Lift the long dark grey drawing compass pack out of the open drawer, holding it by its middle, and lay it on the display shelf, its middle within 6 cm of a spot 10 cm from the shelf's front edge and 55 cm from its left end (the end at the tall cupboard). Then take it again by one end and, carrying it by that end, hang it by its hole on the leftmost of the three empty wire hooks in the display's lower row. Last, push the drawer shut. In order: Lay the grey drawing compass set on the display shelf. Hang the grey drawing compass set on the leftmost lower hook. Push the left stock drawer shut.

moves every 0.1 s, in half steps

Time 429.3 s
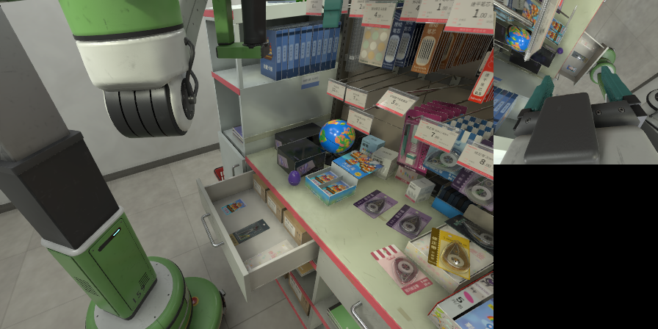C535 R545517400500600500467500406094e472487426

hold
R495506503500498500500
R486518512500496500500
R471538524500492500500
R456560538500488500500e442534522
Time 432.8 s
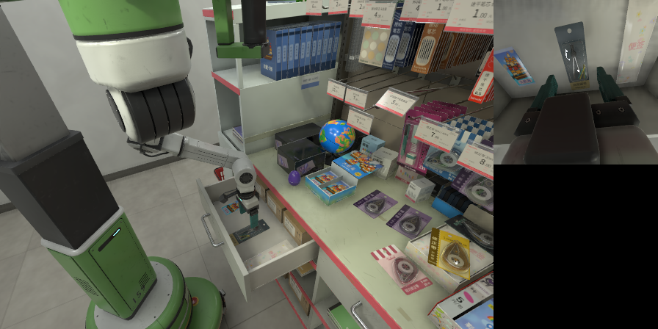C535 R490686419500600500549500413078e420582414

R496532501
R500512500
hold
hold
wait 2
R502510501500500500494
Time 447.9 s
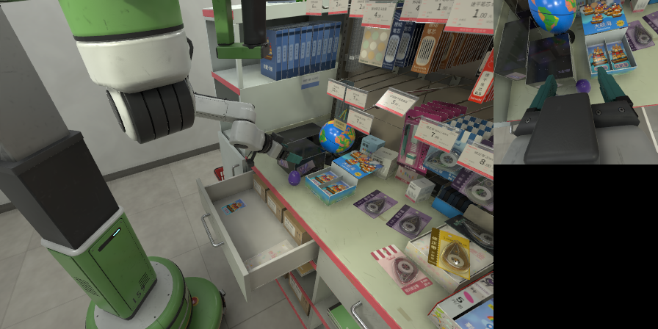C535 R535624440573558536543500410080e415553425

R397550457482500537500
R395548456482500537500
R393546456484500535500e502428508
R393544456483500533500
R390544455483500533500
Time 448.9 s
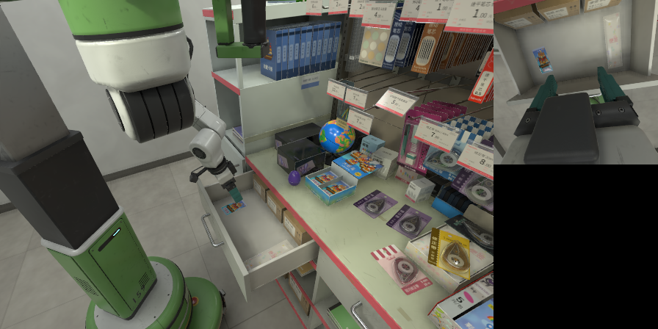C535 R477648415525596512543500410080e413526426

R390534455487500530500e466510479
R395536456486500528500e427542452
R409550463487500524500
R434566473490500519500e435586444
R468576487495500514500e454596456
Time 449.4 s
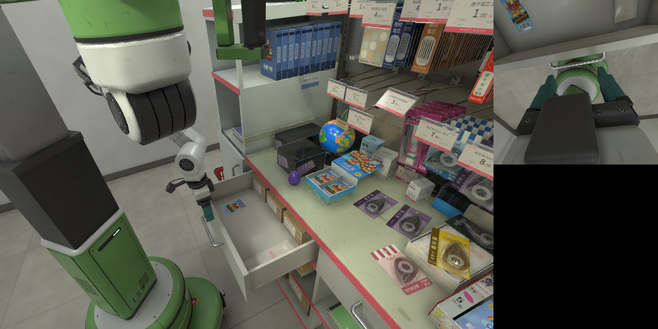C535 R452660406503600501543500410080e400537416

R493576496e480594468
R509564504e501570487
R507544504e504546493
R505522503e505526497
Re502508500
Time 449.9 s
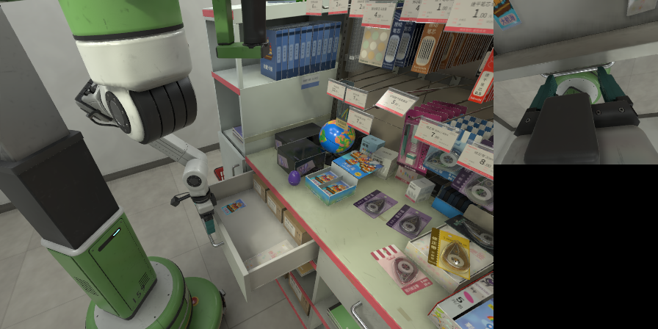C535 R452674405500600500543500410080e398553412

hold
hold
hold
R512500505
R524500513
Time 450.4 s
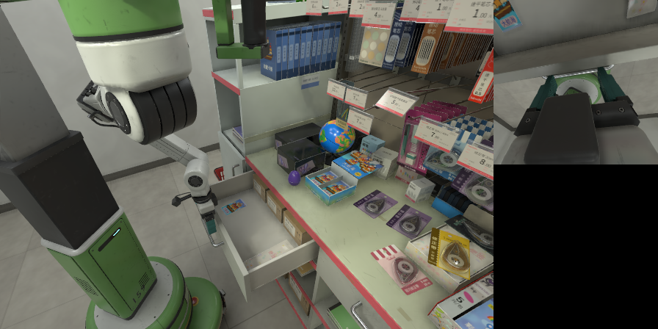C535 R454674406500600500543500410080e398553412

R542500521
R558500527501502498500
R588500540505500488500
R609502550509500479500
R614504553514500472500
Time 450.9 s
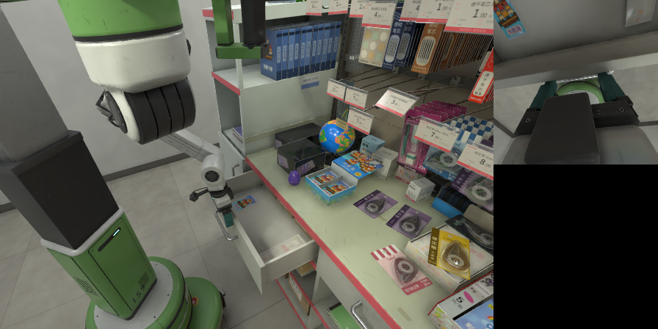C535 R471675414507600504543500410080e406558418

R609504552516500465500
R604504549518500463500
R602502547517500461500
R600502548517500461500
R600500546518500463500
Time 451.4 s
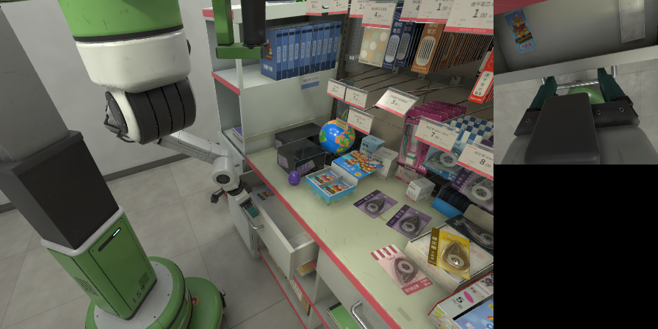C535 R492676425533593516543500410080e408569415

R600500546518500463500
R595498545516500465500
R584496539512500472500
R567496531508500482500
R551494523
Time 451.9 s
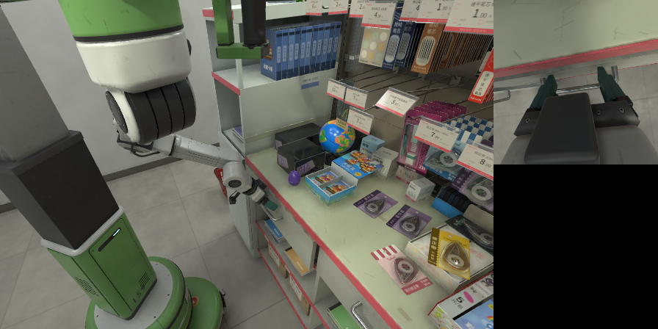C535 R513676435554580526543500410080e414580412

R535494516
R525494510
R518494508
R518494508
R518494508
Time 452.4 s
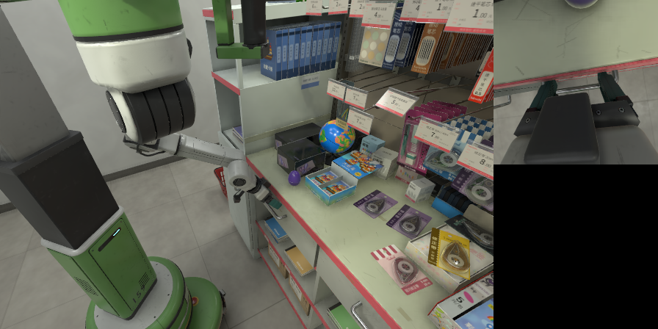C535 R517676436554580526543500410080e417581413

R516494508
R516494506
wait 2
R507492502501500496500
R493488496500500500507
R470482485497500505500
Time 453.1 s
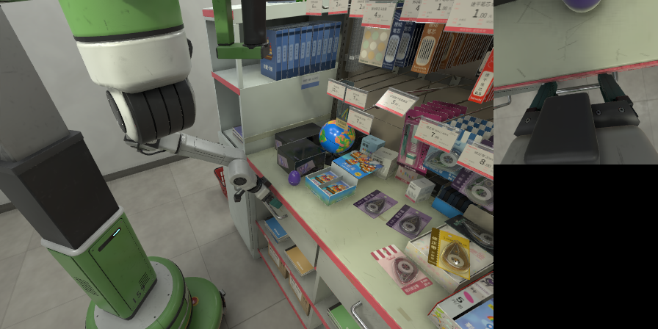C535 R517675436553581526543500410080e418580414

R442482473495500512512
R431480470493500514500
R435482469494500516513
R451486475495500512500
R467490483496500507500
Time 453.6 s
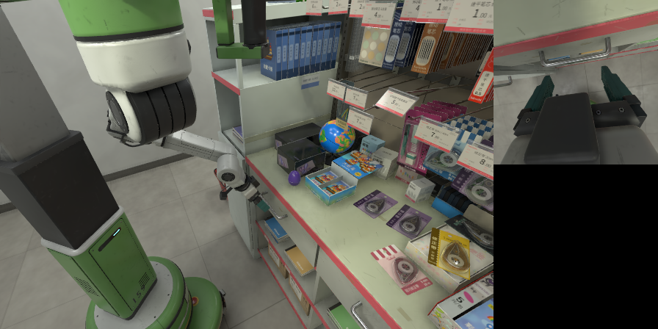C535 R502671429544587522543500410094e408571413

R484496494497500505500
hold
R500500500
hold
hold
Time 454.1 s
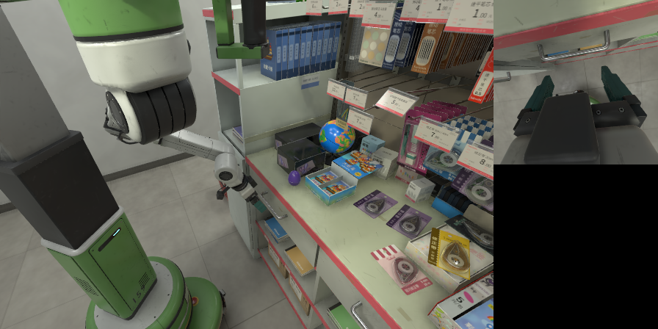C535 R500670428542588520543500410094e408570413

hold
hold
hold
hold
hold
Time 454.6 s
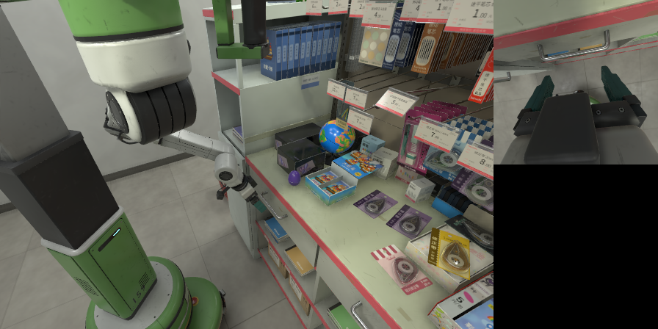C535 R500670428542588520543500410094e408570413

done
